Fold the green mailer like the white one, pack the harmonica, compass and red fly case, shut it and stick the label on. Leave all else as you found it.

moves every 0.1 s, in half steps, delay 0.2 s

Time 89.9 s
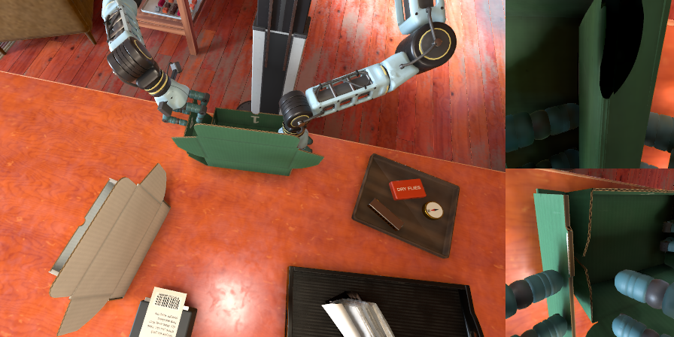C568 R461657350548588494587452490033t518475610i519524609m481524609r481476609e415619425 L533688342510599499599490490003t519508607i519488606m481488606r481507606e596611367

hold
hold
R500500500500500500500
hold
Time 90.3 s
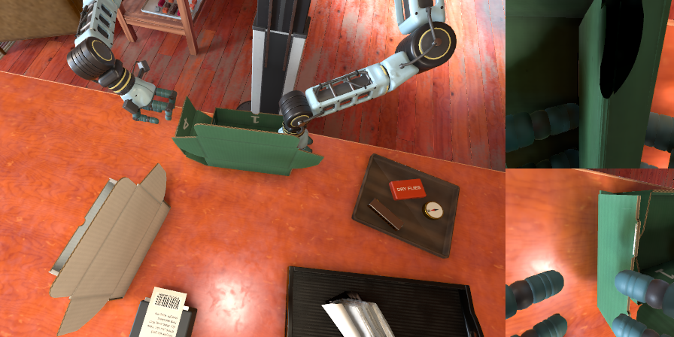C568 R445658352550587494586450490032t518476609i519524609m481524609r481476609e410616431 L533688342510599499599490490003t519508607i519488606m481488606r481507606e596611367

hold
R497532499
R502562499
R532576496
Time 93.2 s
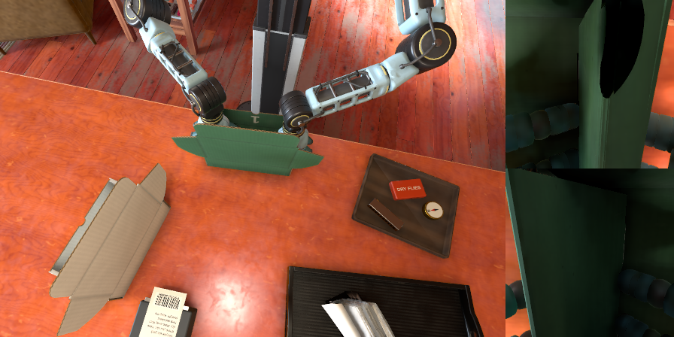C568 R476685349499600500599500488034t518475610i519525610m481525610r481476609e433625411 L533688342510599499599490489003t519508607i519488607m481488606r481507606e596611367

R484506503i500498499
R486506502502500506500m500498499
R488504502501500504500i500497499r500500501
Rm500497499
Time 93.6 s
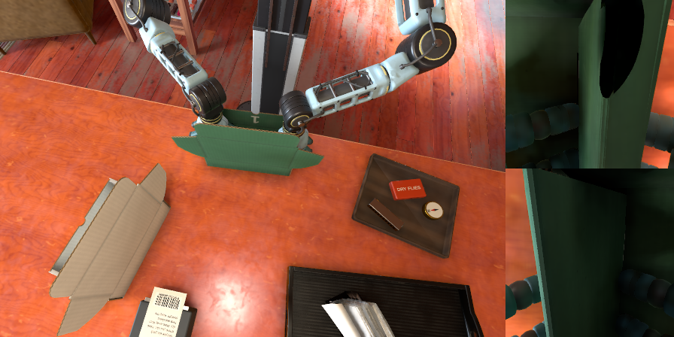C568 R474686349497600500599503488034t518475609i519525610m481526610r481476609e432625412 L533688342510599499599490489003t519508607i519488607m481488606r481507606e596611367

R492504502
R494506502
R494506502
Ri500496498m500496498
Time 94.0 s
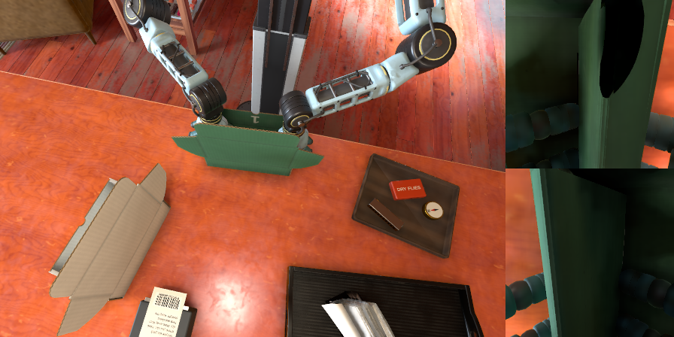C568 R474686349496600500599504488034t518475609i519525610m481525610r481476609e432625411 L533688342510599499599490489003t519508607i519488607m481488606r481507606e596611367

hold
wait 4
Ri500497500
Rm500497500
hold
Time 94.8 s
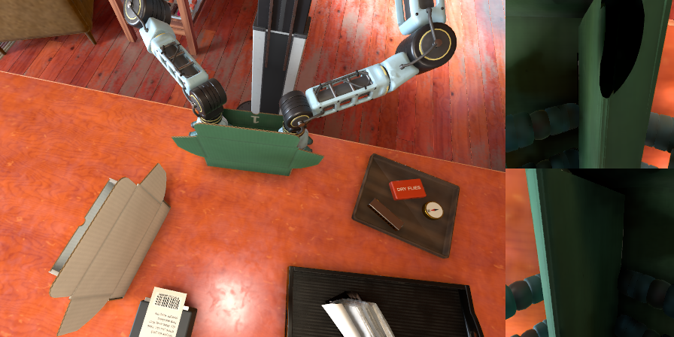C568 R474686349496600500599504488033t518475609i519525609m481525609r481476610e433625411 L533688342510599499599490489003t519508607i519488607m481488606r481507606e596611367

hold
hold
hold
hold
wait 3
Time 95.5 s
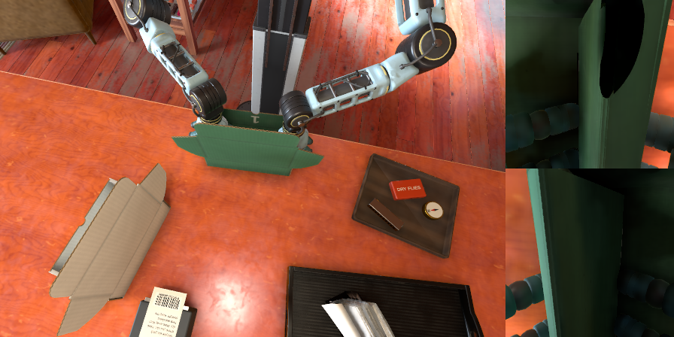C568 R474686349496600500599504488033t518475609i519524609m481524609r481476610e433625411 L533688342510599499599490489003t519508607i519488607m481488606r481507606e596611367

R494498502t500499501i500498500m500498500r500499500
R494494502i500499500m500499500
Ri500499500
hold
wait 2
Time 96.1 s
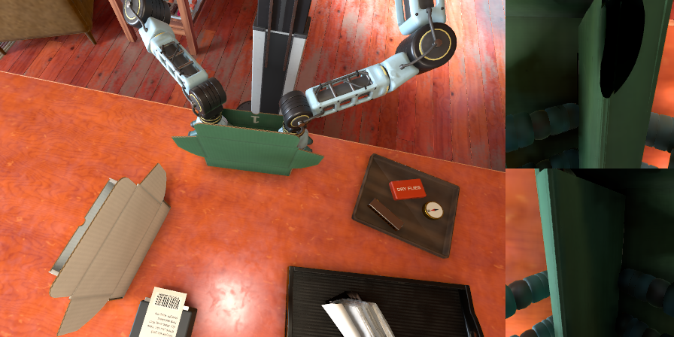C568 R473685349495600500599505488035t518475610i519526610m481526610r481475610e432625411 L533688342510599499599490489003t519508607i519488607m481488606r481507606e596611367

R496502501t500504499i500499500m500499500r500504499
R496504501i500501500m500501500
R496506501t500504500r500505500
R496508501t500505500r500505500
R496508501t500505500r500505500
R496508501t500505500r500505500
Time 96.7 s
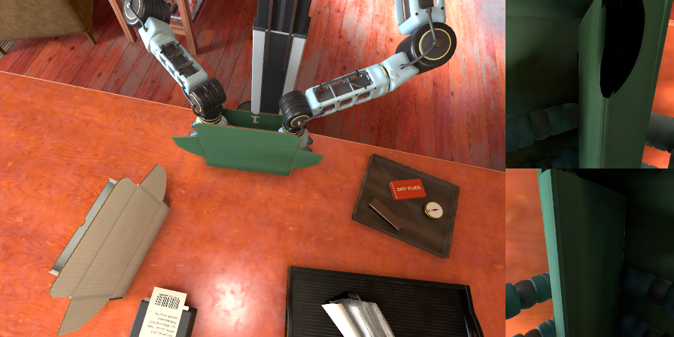C568 R473686349496600500599504488030t518480609i519526610m481526610r481480609e432625412 L533688342510599499599490489003t519508607i519488607m481488606r481507606e596611367

R496508501t500505500r500505500
R496508501t500505500r500505500
R496508501t500505500r500505500
R498508501t500500499r500505500
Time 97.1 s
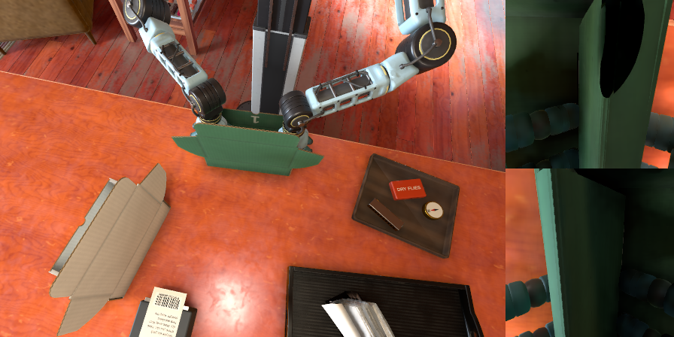C568 R473686349496600500599504488024t518486609i519526610m481526610r481486609e432625412 L533688342510599499599490489003t519508607i519488607m481488606r481507606e596611367

Rt500504497i500492496m500492496r500506496
Rt500508493i500484491m500484491r500511490
Rt500511491i500479486m500479486r500516485
Rt500509493i500483489m500483489r500514488
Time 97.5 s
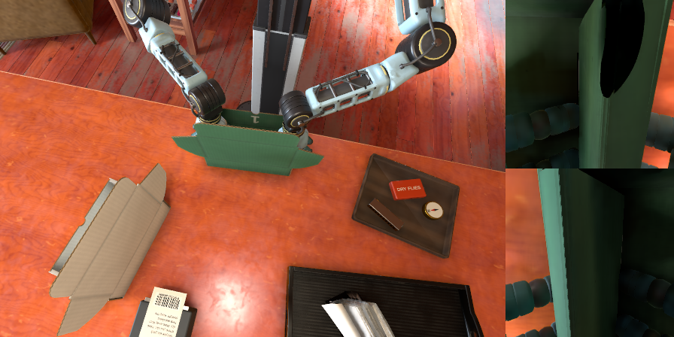C568 R473687349496600500599504488017t518489607i519522608m481522608r481489608e432626412 L533688342510599499599490489003t519508607i519488606m481488606r481507606e596611367

Rt500507495i500488492m500487492r500512490
Ri500492495m500492495r500511491
hold
R504498499t500505497i500495497m500495496r500509493
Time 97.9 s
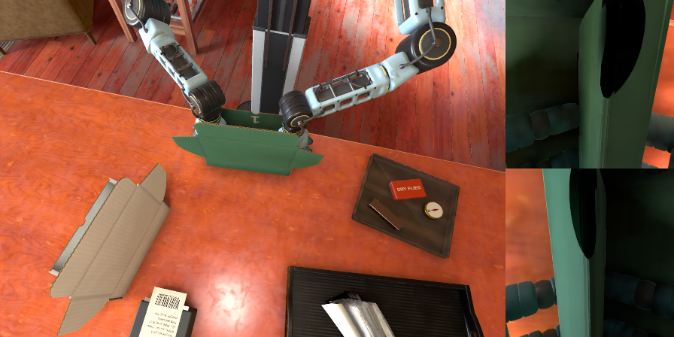C568 R472688349494600500599506487007t518491605i519515606m481515606r481492606e432626412 L533688342510599499599490489003t519508607i519488606m481488606r481507606e596611367

R500498500t500503499i500497499m500497498r500507495
R498500501500500500500i500499499m500498499r500506496
R498504501t500502499i500499499m500499499
R500510500501500502500i500499499m500499499r500505497
R500518500501498504500t500501499i500499499r500504497
R500524500502498506500m500499499
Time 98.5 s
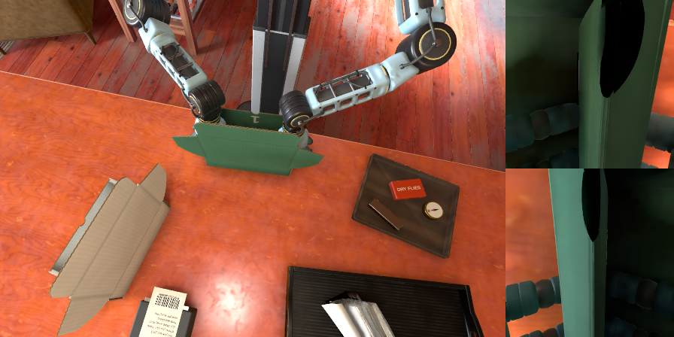C568 R472687349494600500599506487009t518491606i519517607m481517607r481492606e432626412 L533688342510599499599490489003t519508607i519488607m481488606r481507606e596611367

R500530500502500506500t500501500i500499500r500503498
R500534500t500501500i500499499m500499499
R500536500t500504500i500497498m500496498r500506498 L502526506
hold
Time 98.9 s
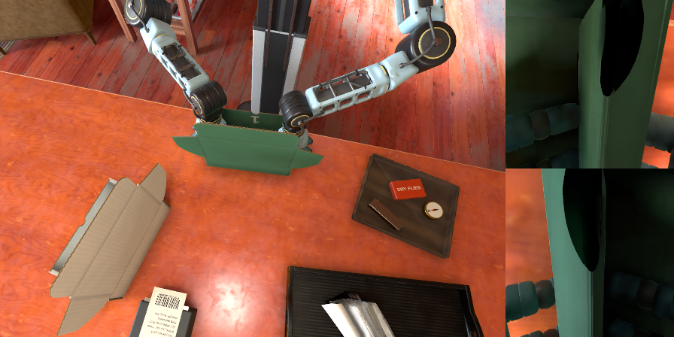C568 R472688349492600500599508488008t518492606i519516606m481516606r481492605e433625411 L533688342510599499599490490003t519508607i519488607m481488606r481507606e596611367

Rt500504499
Rm500498499
hold
hold
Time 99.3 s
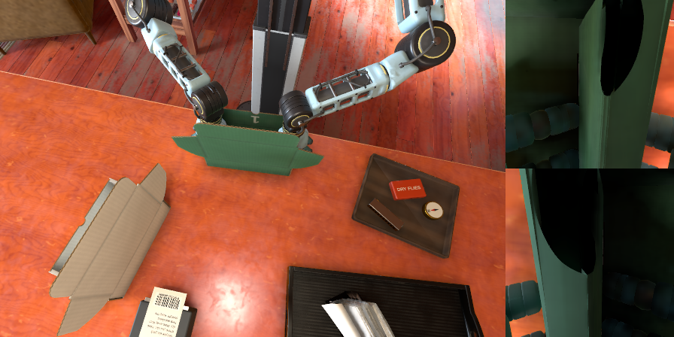C568 R471688349491600500599509487006t518493606i519515605m481514605r481493605e434626411 L533688342510599499599490490003t519508607i519488607m481488606r481507606e596611367

hold
hold
L501512502501502504500t500494496i500509493m500509494r500490493
L500500500501504510500i500508494m500507494r500492494
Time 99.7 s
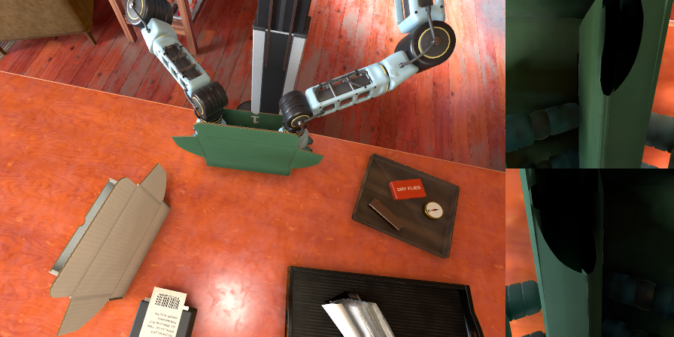C568 R471688349491600500599509487006t518493606i519515605m481514605r481493605e434626411 L533688342510599499599490490003t519508607i519488607m481488606r481507606e596611367

R503532501 L497502499t500495497i500507495m500506495r500493495
L499506498t500496497i500507495m500506496r500493495
R503532501 L499514498501500502500i500506495m500505496r500493495
L499520498500500500500t500496497
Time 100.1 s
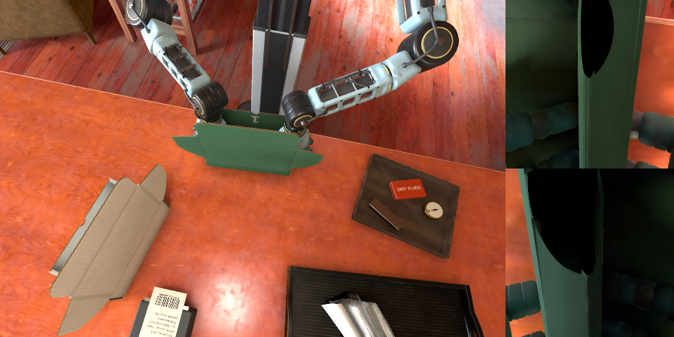C568 R471689349490600500599510487006t518493606i519515605m481514605r481493605e433626411 L533688342507600499599493488004t519508607i519488607m481487607r481508607e597611368

L499526498501500497500t500496498i500506496m500504497r500494496
L499530498i500505496
L500532500t500497498
L499534498
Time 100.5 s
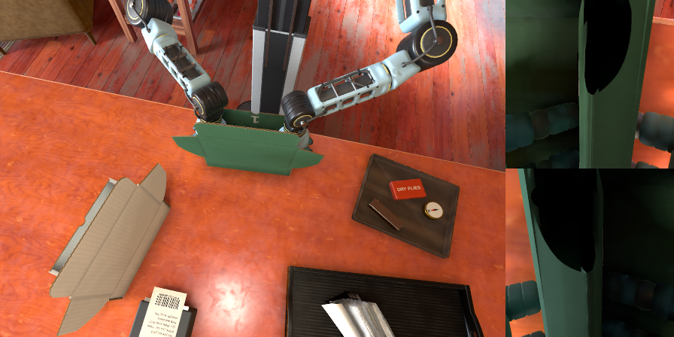C568 R471689349491600500599509487006t518493606i519515605m481514605r481493605e434626411 L533688342508600499599492489004t519508607i519488607m481487607r481508606e597611368

hold
hold
hold
hold
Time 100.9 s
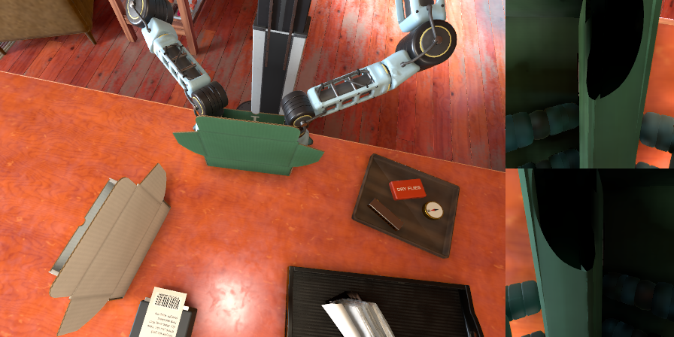C568 R471689349491600500599509487006t518493606i519515605m481514605r481493605e434625411 L533688342508600499599492489004t519508606i519488607m481487607r481508606e597611368

L499534498
R502530499t500505498i500496498m500496498r500508497 L500532500t500495498i500507495m500506495r500492496
R503524501t500507496i500492495m500492495r500511494 L500524500t500493496i500511492m500510493r500489493
R503516501500500500500 L501516502
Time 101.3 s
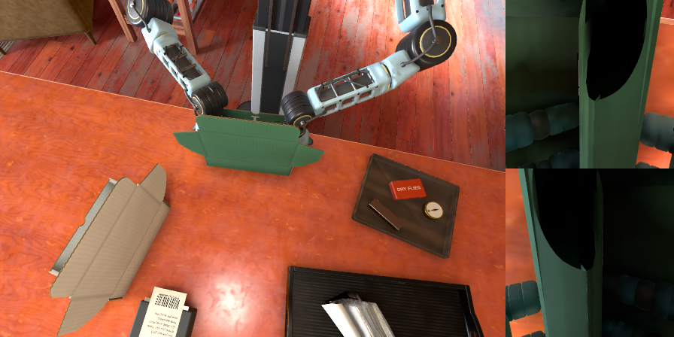C568 R471689349491600501599509487005t518493606i519514605m481514605r481493605e434626411 L533688342507600499599492489004t519508606i519488607m481487607r481508606e597611368

R503508503 L501508504500500500500m500510493
R504500505 L501498504
R504488505 L501488504
R504472505 L501470504
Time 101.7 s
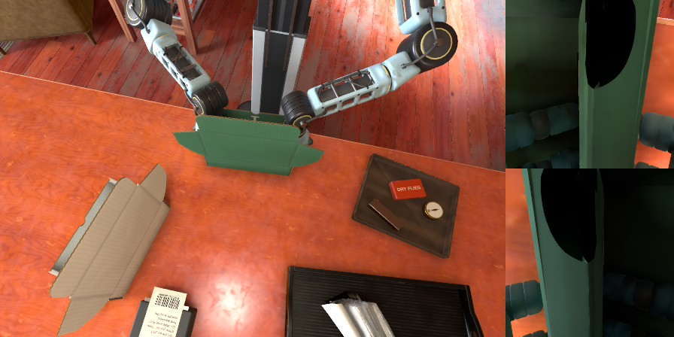C568 R471688349490600501599510487004t518494606i519514605m481514606r481494605e433626411 L533688342508600499599492489004t519508606i519488607m481488607r481508606e597611368

R504442505e485480492 L500442506
R502428506t500506495i500492493m500491493 L498428507
R501444504 L497444505
L499472503500500500500
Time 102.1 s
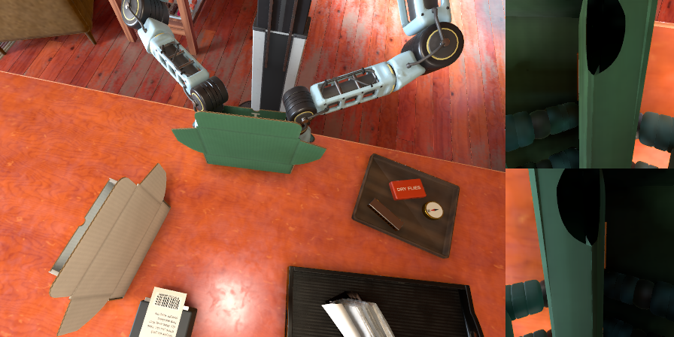C568 R471683350490600501599510487004t519494607i519514606m481514606r481494606e432625411 L533683342508600499599492489004t519508607i519488607m481487607r481507606e599610367

L498492501
L498498501
hold
hold
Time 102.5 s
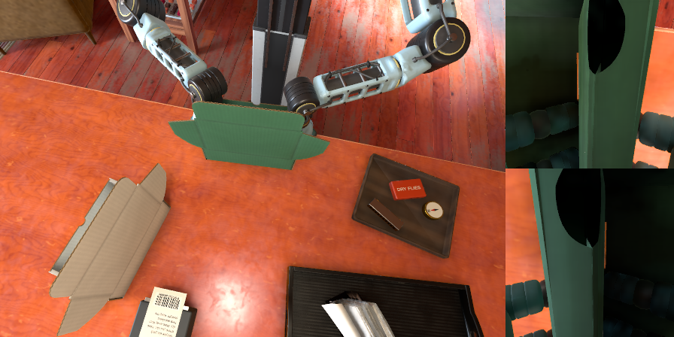C568 R471677350490600501599510487004t519494607i519514606m481514606r481494606e430623410 L533677342508600499599492489004t519508607i519488607m481487607r481507606e600607367

B505504502
B515512507
B527522512
B536529516
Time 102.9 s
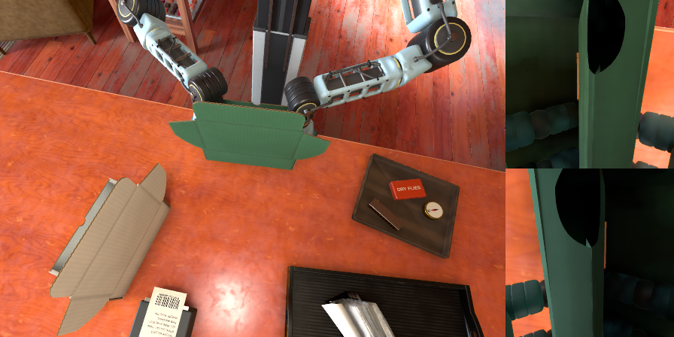C568 R472677349490600500599509488004t519494607i519514606m481514606r481494606e430623409 L534677342508600499599492489004t519508607i519488607m481487607r481507606e601607366

B538531517
B534527516
B524519511
B511509505
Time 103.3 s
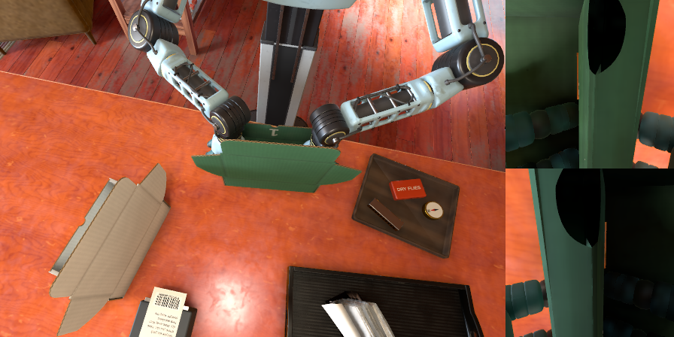C568 R489678325490599501599510493004t519494607i519514606m481514606r481494606e444623384 L551678321508600500600492495004t519508607i519488607m481487607r481507606e616607351

hold
hold
hold
hold
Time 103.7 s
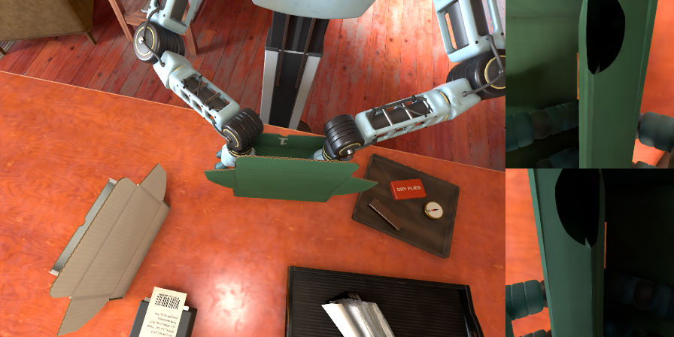C568 R490677324490600500599510494004t519494607i519514606m481514606r481494606e445623381 L553677320508600499600492495004t519508607i519488607m481487607r481507607e618607348

hold
hold
hold
hold
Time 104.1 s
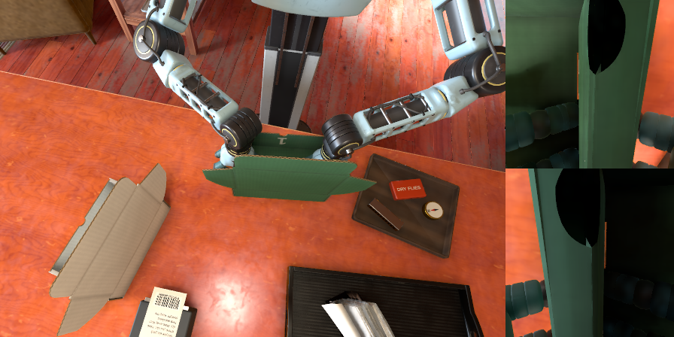C568 R491678323490600500599510494004t519494607i519514606m481514606r481494606e446623381 L553678319508600500600492495004t519508607i519488607m481487607r481507607e618607348

Li500511491m500510491r500489491
hold
hold
hold
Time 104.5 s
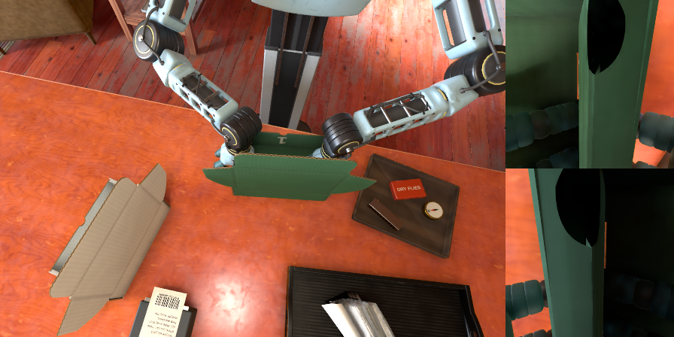C568 R491678323490600500599510494004t519494607i519514606m481514606r481494606e446623381 L553677320508600499600492495004t519508607i519488607m481487607r481507606e618607348

R525506492499508498500 L516504476500508500500
R543516485499516498500 L531514453498516501500
R547534481499516498500 L534534448499518503500
R536548487498510501500 L526552461499514503500
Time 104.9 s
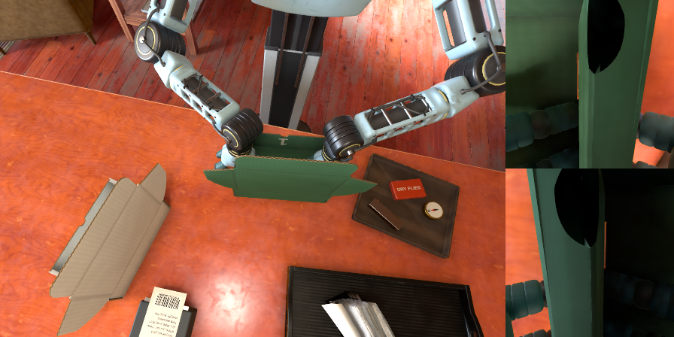C568 R493679322491600501599509490004t519494607i519514606m481514606r481494606e448623379 L555678316509600499599491492004t519508607i519488607m481487607r481507606e619607348

R521550494498506501500 L512554479
R510542499 L502544493
R503526503 L498526501
hold
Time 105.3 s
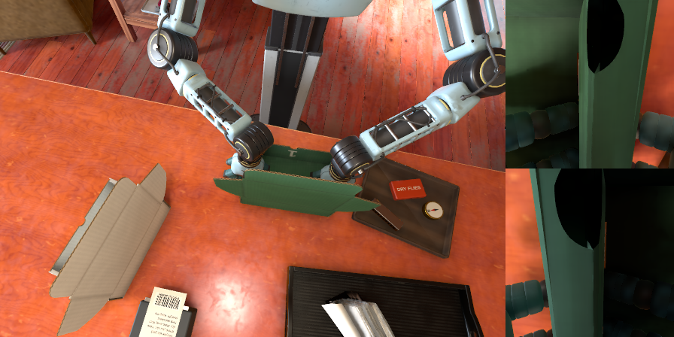C568 R498687320490600501598510484004t519494607i519514606m481514606r481494606e454625378 L559687310508600499599492486004t519508607i519488607m481487607r481507606e618609349

hold
hold
hold
R506504498498498488500t500503498i500496497m500495496r500505496 L494504502500502508500t500497498i500506496m500506496r500494496
R509504495498498480500t500500501i500501500m500500501r500500501 L492506500503502516500t500500501i500500501m500499500r500500501
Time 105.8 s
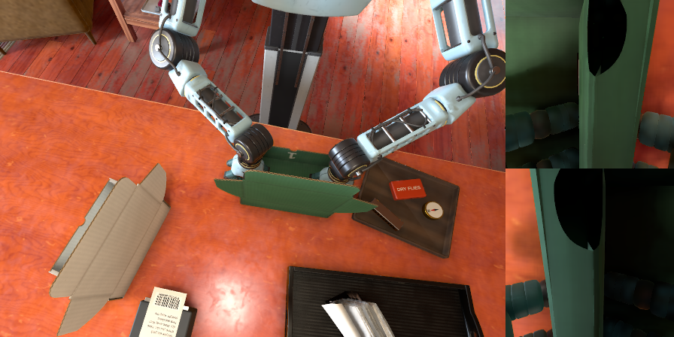C568 R497688320490600500598510484004t519494607i519514606m481514606r481494606e454626379 L559688310508600498599492486003t519508607i519488607m481487607r481507606e617609349

R509504495498498480500t500498500i500502500m500502500r500498500 L492506500503502516500t500502500i500498500m500498500r500502500
Rt500496500i500504500m500504500r500496500 Lt500504500i500496500m500496500r500504500
Rt500486500i500509503m500510502r500487501 Lt500512500i500489500m500490501r500512500
R504498499t500480503i500512507m500513507r500480504 L496498501t500518503i500486503m500488504r500518503
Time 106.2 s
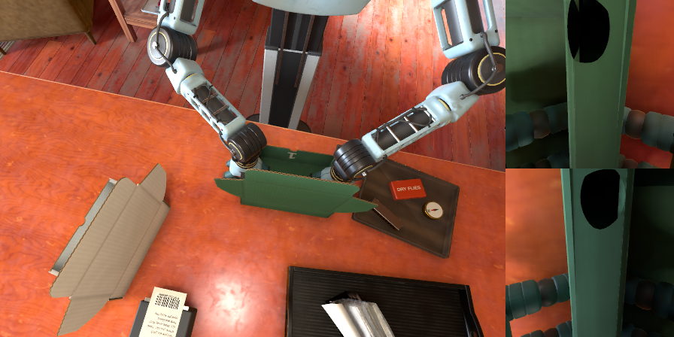C568 R498688320499600499599501485008t519492607i519516606m481516607r481492606e453626380 L558688310501600499599499485007t519510607i519487608m481486607r481510607e619610350

R500458500t500482503i500508505m500508504r500480504 L499460503t500516503i500490502m500491503r500517503
R499414503t500493502i500504501m500503501r500490503 L501414504t500507502i500495502r500508503
R498378507i500501499r500498501 L502378508t500501501
R498366520 L507366517r500501501e531446491
